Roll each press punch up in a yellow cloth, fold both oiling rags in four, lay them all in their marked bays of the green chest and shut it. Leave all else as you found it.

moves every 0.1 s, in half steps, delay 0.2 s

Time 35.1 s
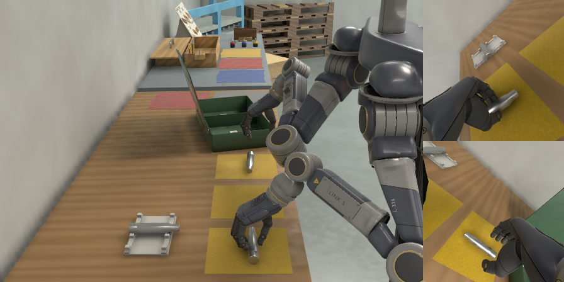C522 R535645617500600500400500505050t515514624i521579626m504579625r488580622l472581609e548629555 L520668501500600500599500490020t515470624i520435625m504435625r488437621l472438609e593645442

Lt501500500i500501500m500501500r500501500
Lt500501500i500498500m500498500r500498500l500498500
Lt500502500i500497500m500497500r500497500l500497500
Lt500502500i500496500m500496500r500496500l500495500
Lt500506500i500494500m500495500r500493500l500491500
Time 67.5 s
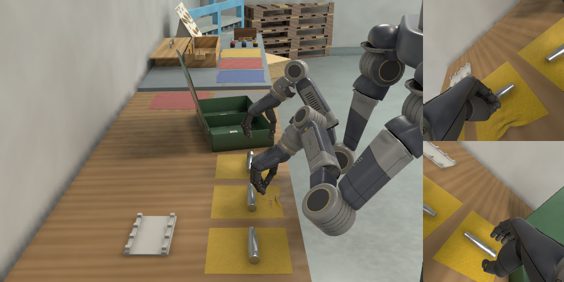C522 R535645617500600500400500506050t515514624i521579626m504579625r488580622l472581609e595657593 L533662560497600500600503494000t514449622i524453624m504450625r487449622l472447609e561637483

Lt503485493i496508496m501507497
Lm501506497
Li497509496
hold
Li498510495m501507496
Lt504486494i498509496m500507497
Lt504485492i498510495
hold
Lt503490495i497507497m501506497
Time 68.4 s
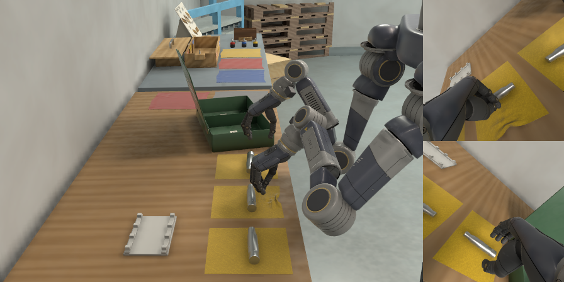C522 R535645617500600500400500506050t515514624i521579626m504579625r488580622l472581609e595657593 L533662560497600500600503494000t513449622i523452625m503449625r487449622l472447609e561637483

Lt503487494i496507497m502507497
Lt504485493i497508496
Lt504486494
Lt504487494i499508496m501507496
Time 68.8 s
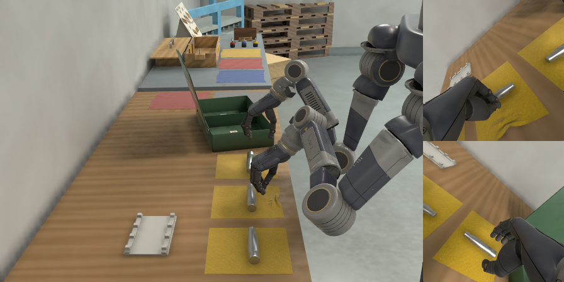C522 R535645617500600500400500506050t515514624i521579626m504579625r488580622l472581609e595657593 L533662560497600500600503494000t513449622i521452625m504449626r487449622l472447609e561637483

hold
Lt504487493i498509496
Lt504484491i497510495m500508496
L501498498t504482491i497511495m500509496
R499498497 L499498497t505481489i498513494 B499499500
R498498496 L498500496t507482491i500512495 B498498500
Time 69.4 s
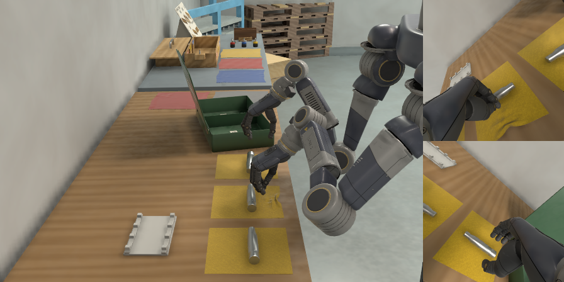C522 R535645617500600500400500506050t515514624i521579626m504579625r488580622l472581609e595657593 L533662560497600500600503494000t511448621i519452624m502448626r487449622l472447609e561637483

R496500495 L496500495t506486493i501509496m502508496 B497497500
R496500492 L496498492t504489495i498506497m502507497 B497497500
R494498491 L494498491t503492496i496504498m502505497 B496496500
R491498489 L491500489t503488495i497507497m502506497 B495495500
